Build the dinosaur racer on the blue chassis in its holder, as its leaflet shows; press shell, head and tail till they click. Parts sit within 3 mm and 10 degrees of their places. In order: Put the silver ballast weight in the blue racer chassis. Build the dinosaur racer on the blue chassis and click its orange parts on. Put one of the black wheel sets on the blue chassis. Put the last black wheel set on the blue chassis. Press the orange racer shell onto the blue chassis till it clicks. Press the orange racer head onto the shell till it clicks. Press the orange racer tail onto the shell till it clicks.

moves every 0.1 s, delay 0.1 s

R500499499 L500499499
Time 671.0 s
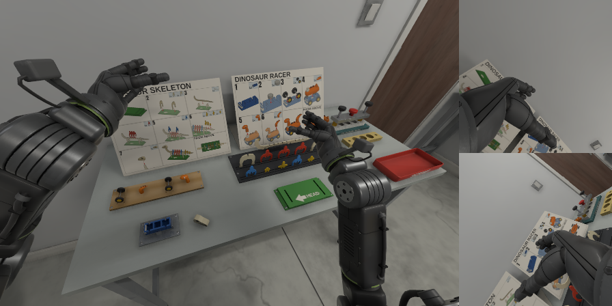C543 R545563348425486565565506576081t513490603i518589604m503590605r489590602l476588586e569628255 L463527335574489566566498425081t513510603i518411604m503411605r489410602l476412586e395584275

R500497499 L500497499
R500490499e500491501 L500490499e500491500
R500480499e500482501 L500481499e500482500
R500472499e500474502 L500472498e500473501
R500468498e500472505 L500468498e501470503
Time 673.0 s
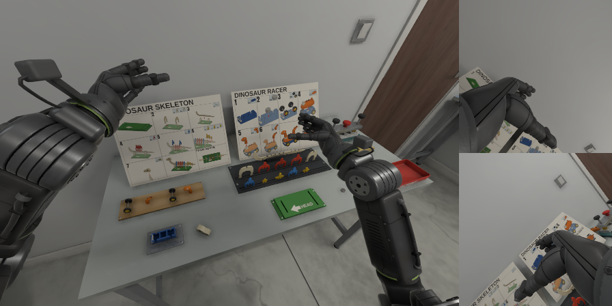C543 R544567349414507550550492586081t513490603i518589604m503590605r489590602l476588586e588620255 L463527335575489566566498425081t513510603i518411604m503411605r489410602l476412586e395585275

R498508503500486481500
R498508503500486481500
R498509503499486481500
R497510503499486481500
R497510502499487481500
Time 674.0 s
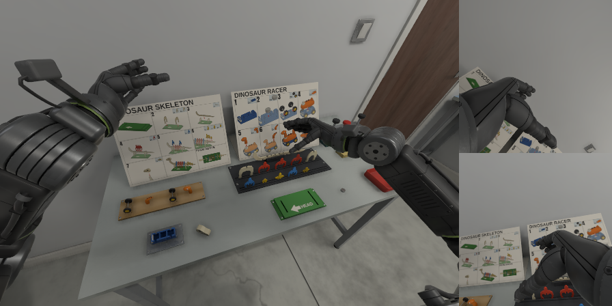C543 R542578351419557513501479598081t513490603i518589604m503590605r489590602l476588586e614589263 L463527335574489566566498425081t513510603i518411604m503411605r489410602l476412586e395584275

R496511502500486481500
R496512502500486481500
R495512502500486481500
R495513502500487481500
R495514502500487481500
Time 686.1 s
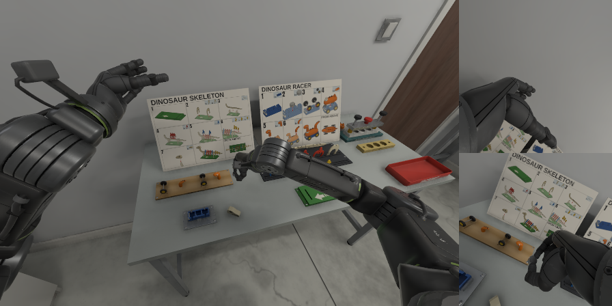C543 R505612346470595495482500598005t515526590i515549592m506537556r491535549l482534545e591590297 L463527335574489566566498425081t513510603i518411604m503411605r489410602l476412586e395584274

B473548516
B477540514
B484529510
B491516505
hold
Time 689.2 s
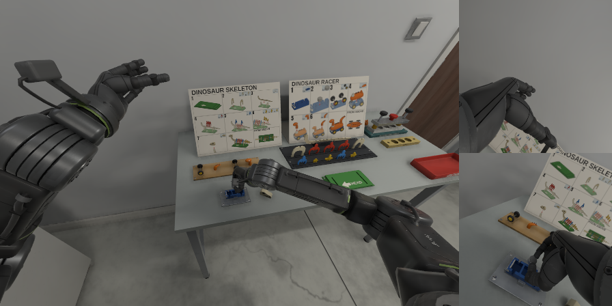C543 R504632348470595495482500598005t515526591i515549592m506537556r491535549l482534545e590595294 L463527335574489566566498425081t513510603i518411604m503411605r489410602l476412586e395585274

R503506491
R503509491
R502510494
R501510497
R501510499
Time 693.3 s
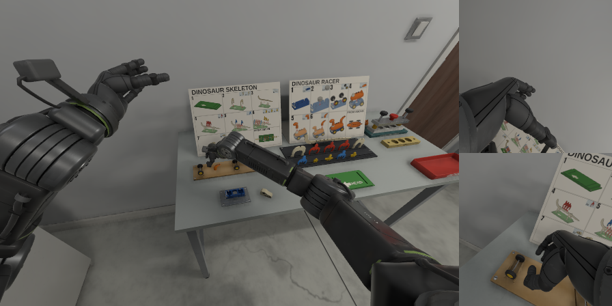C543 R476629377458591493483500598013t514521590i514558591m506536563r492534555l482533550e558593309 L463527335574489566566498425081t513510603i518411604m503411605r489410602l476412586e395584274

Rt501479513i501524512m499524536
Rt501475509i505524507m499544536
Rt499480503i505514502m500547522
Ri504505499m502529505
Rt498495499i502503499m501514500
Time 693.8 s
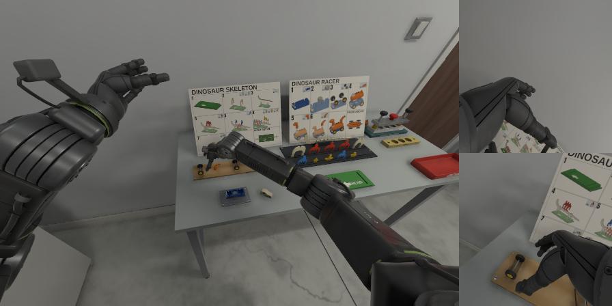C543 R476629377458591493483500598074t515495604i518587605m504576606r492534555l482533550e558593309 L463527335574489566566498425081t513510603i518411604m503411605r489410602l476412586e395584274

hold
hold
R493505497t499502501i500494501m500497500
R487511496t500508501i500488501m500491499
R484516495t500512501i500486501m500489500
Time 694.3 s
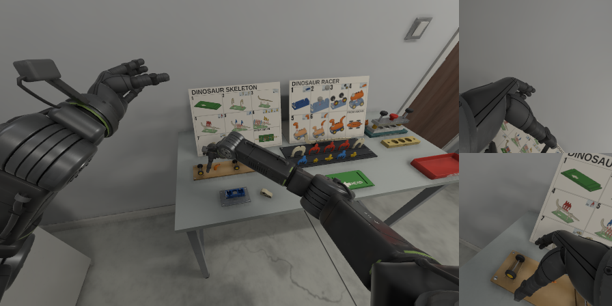C543 R476629377458591493483500598081t513490603i520588605m505589606r492534555l482533550e557593309 L463527335574489566566498425081t513510603i518411604m503411605r489410602l476412586e395584274

R486517496t500511501i500495500m500488500
R489516496t500507500i500496500m500495500
R492514497t500504499m500496500
R495510498t500495499i500497500
Rt500510500i500491500m500491499r500500498l500500499
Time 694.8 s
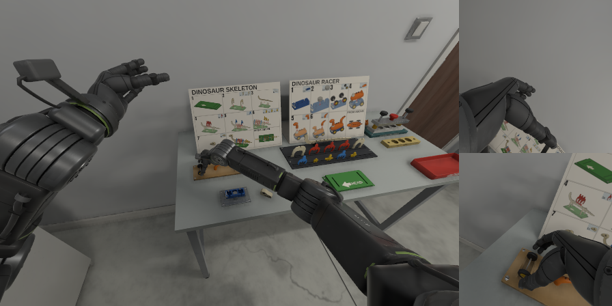C543 R470636376458591492482500598058t513504605i520575605m505575605r492534555l482533550e551595308 L463527335574489566566498425081t513510603i518411604m503411605r489410602l476412586e395584274

Rt500501500i500499500m501500500r500500501l500500501
Rt500512499i500495500m500495499r500500499l500500499
Rt500497499i500504500m500504500r500500501l500500501
hold
hold
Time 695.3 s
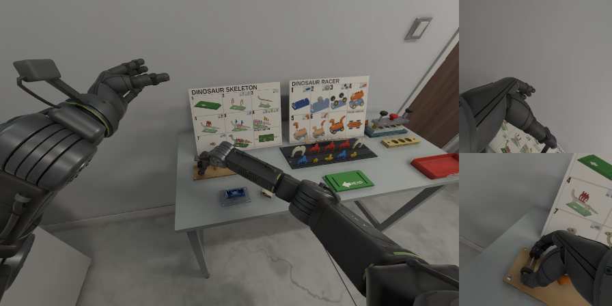C543 R469638376458591493483500598047t513510605i520569605m505570605r492534555l482533549e550596308 L463527335574489566566498425081t513510603i518411604m503411605r489410602l476412586e395584274

hold
Rt500505500i500495500m500495500
R501500499i500495500
Rt500505500m500495500
Rt500505500i500495500m500495500
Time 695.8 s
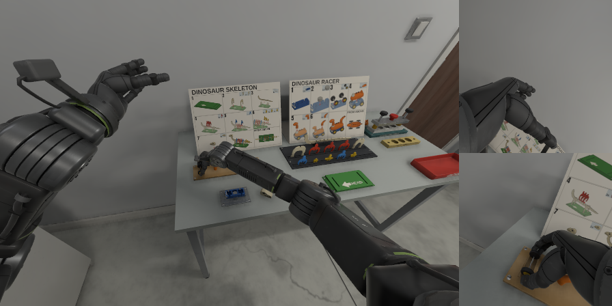C543 R469638376458591493483500598047t513510605i520569605m505569605r492534556l482533550e550596308 L463527335574489566566498425081t513510603i518411604m503411605r489410602l476412586e395584274

Ri500495500m500495500
Rt500499500i500495500m500498500
Rt500504500i500499500
Rt500510499i500497499m500497499r500500498l501500498
Rt501516498i499495499m500495499
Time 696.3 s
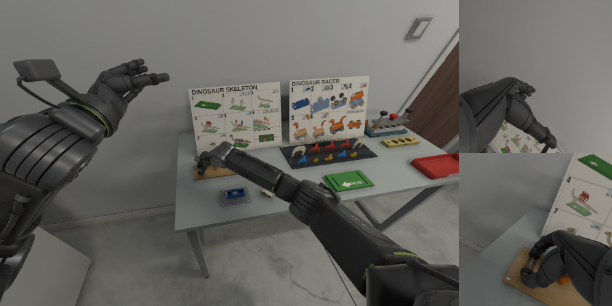C543 R470638376458591493483500598043t513511605i520566606m505567605r492534556l482533550e551596308 L463527335574489566566498425081t513510603i518411604m503411605r489410602l476412586e395584274

R501498499t501513498i499494499m500494499r500500497
R501490499t501514498i499492499m500492499l501500498
R502481498r500500498
R507474492r500500498l500500498e514492504
R514473485501500500500r500500498l500500498
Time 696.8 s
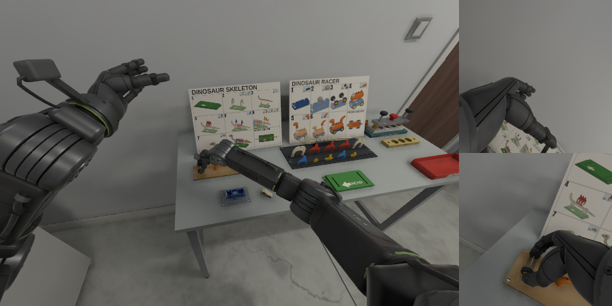C543 R470635376458591493483500598040t513513605i520566605m505566605r492533552l483533547e551595308 L463527335574489566566498425081t513510603i518411604m503411605r489410602l476412586e395584274

R526475474503500500500t501512498m500494498r500500498l500500498
R537480464505500500500t501514498m500493498r500500498
R544488456506500500500r500500498l500500498
R547497453507500499500r500501498l500501498
R547503453506500499500
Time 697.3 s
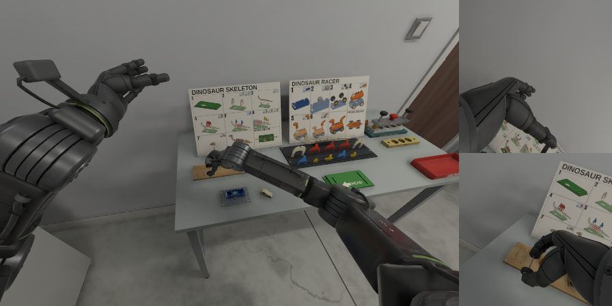C543 R482626363458591499483493598040t513513605i520566605m505566605r492533549l482533544e568596304 L463527335575489566566498425081t513510603i518411604m503411605r489410602l476412586e395584274

R544507456506500499500e552503469
R536511463e542501473
R526513472502500500500r500501499l500501500e530500478
R515511483
R507506492
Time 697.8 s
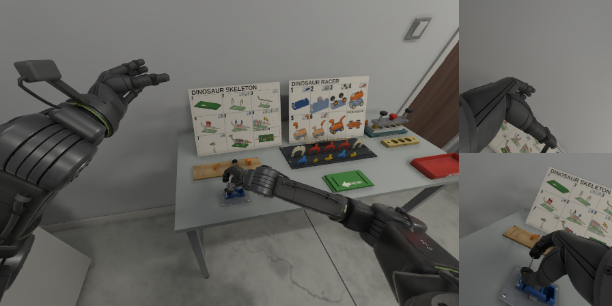C543 R498630348459591506484486598040t513513605i520566605m505566605r492535547l482535543e588598292 L463527335575489566566498425081t513510603i518411604m503411605r489410602l476412586e395585275

Rt501510498i500495499m500495499r499501499
hold
Rt501510499i500495500
Rt501512499i499494500r500501500
Rt501513499m499494499
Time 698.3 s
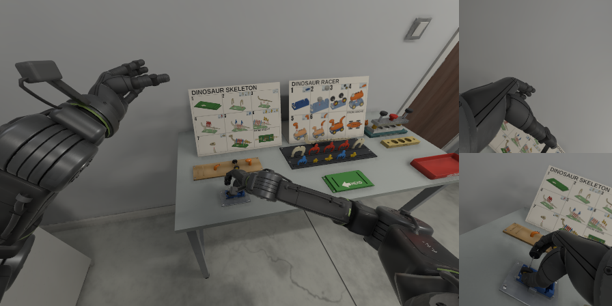C543 R499631347459591506484487598041t513512604i520566605m505566605r491536547l482535543e590599290 L463527335574489566566498425081t513510603i518411604m503411605r489410602l476412586e395585274

Rt501515498i499493499m499493499
Rt500510498i500495499m500495499
hold
Rt500510499
Rt500511499
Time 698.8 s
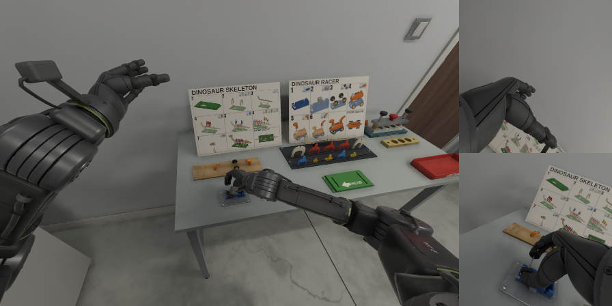C543 R499631347459591506484487598041t513512604i520566605m505566605r491536547l482535543e590599290 L463527335574489566566498425081t513510603i518411604m503411605r489410602l476412586e395585274

Rt501513499i499494500
R500500498501500500500t501515498i499493500m500494499
R501504494i499493499
R502508490t501510499i500495499m500495499
R502510491
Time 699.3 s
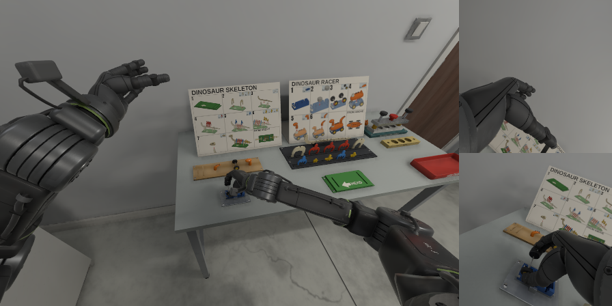C543 R499632346459591506484486598040t513513605i520566606m505566605r491536547l482535543e591599290 L463527335574489566566498425081t513510603i518411604m503411605r489410602l476412586e395585274

R501510494
R500510498i499494500
R499507499
R499503501
R500501502
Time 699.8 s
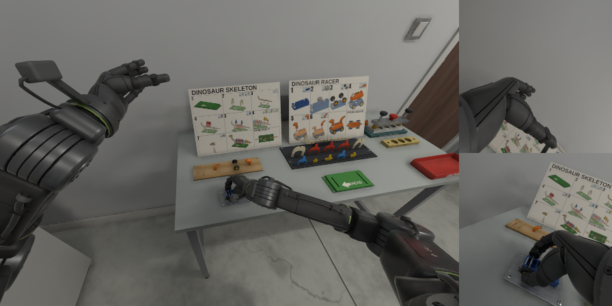C543 R499636344459591506484486598041t514512605i520566606m505566605r491536547l482535543e591601288 L463527335574489566566498425081t513510603i518411604m503411605r489410602l476412586e395585274

R500500502496500499500
R500501501491500498500
R500502501489500498500
R500503500490500498500
R500503500
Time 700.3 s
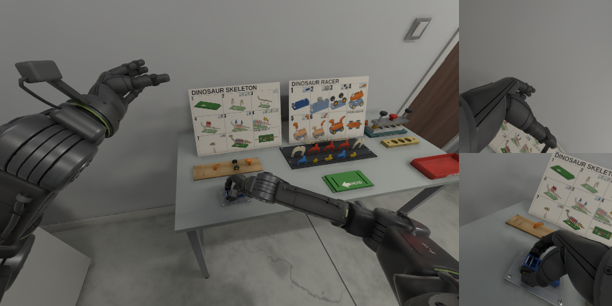C543 R499637345461592498484496599041t514512605i520566606m505566605r491536547l482535543e590600290 L463527335574489566566498425081t513510603i518411604m503411605r489410602l476412586e395585274

R500502499
R500501499
Rt499511498i500495499
R500500499
hold
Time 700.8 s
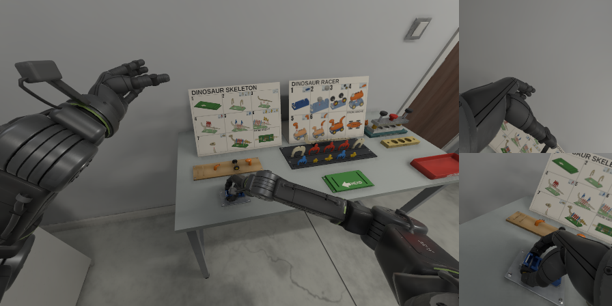C543 R499638345461592494484499599041t513512605i520566606m505566605r491536547l482535543e589599291 L463527335574489566566498425081t513510603i518411604m503411605r489410602l476412586e395585274

hold
R500500499t500505500i500497500m500498500
Rt501500500i500500501m500499500
Rt500499500i500501500m500501500
R500500499t500499500i500502500m500502500
Rt500498500i500502500m500503500
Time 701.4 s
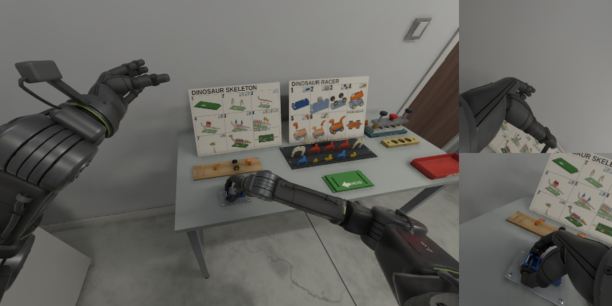C543 R499638345461592494484499599043t513511604i520566606m506567605r491536547l482535543e589599291 L463527335574489566566498425081t513510603i518411604m503411605r489410602l476412586e395585274

R501498499t500497500i500503500m500503500
R502490499t500494500i500506500m500506500r500498502l500499502
R505480501t500496500r500498503
R507473508500500498500m500503500r500498506l501498505
R509471518500500496500l500500503
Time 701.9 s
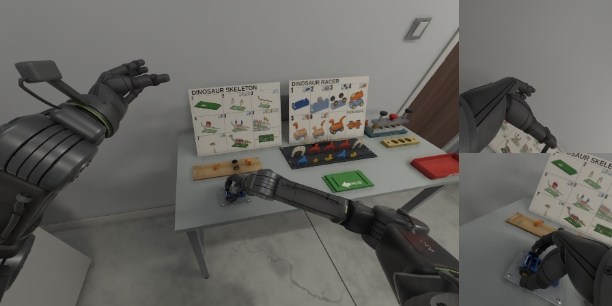C543 R500636345461592494484499599054t513506605i520573606m506573605r492535549l482534545e590598291 L463527335574489566566498425081t513510603i518411604m503411605r489410602l476412586e395585274

R510476533501499494500r500500502l500500503
R511481546501499492500r500500502e488480524
R512485555502499490500
R512487558502500489500r500500502l500500501
R512493557502500490500
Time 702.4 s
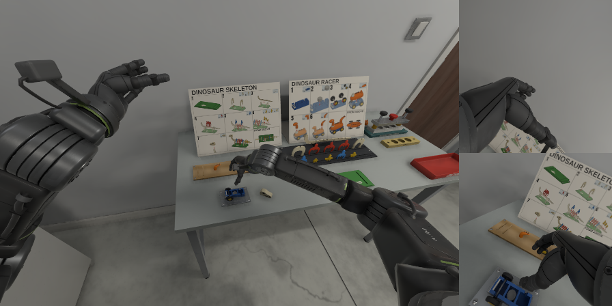C543 R505626360470595495483500598056t513505604i520574606m506574605r492534554l482534549e587591299 L463527335574489566566498425081t513510603i518411604m503411605r489410602l476412586e395585275

R512499554502500491500r500500501
R511506544502500493500l501499501
R510509534502500495500
R506508519502500497500
R503504509
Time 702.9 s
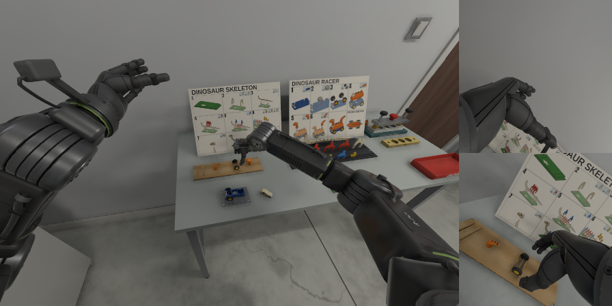C543 R510626381482598496482501598056t513505604i520574606m506574605r492534555l482533550e577586307 L463527335574489566566498425081t513510603i518411604m503411605r489410602l476412586e395584274

R501501501
hold
hold
hold
hold
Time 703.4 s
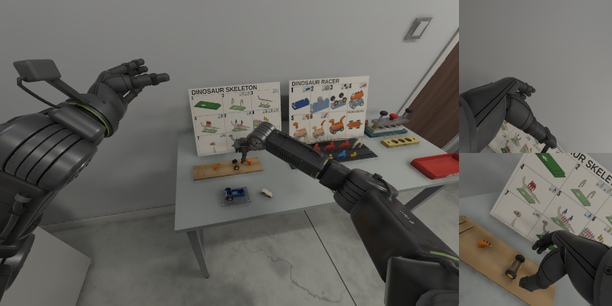C543 R511627384483598497482500598056t513505604i520574606m506574605r492534555l482533550e576586307 L463527335574489566566498425081t513510603i518411604m503411605r489410602l476412586e395584274

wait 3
R495506498
R490513497
R488519497
R490521497
R494520497
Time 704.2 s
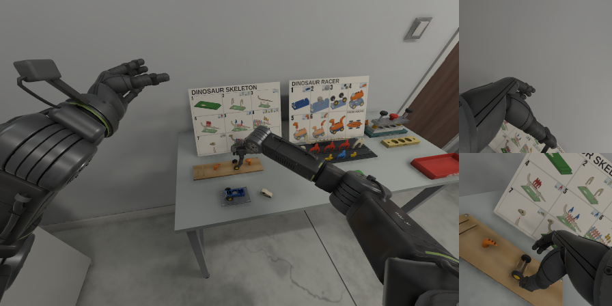C543 R508632383483599497482500598056t513505604i520574606m506574605r492534555l482533550e574588307 L463527335574489566566498425081t513510603i518411604m503411605r489410602l476412586e395584274

R496517497
R498510498
R499505499
hold
hold
